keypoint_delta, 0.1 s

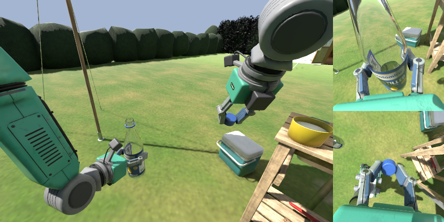R 165 177 299, 0 91 41, 100 0 0, 31. L -107 354 362, 46 30 84, 88 0 -48, 64. Base. Head 0 27. Camera 567, 0 46 89, 100 0 0

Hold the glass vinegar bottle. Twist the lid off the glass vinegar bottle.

R501500498509499501490499501 L501498499491501504508501495 B502504503
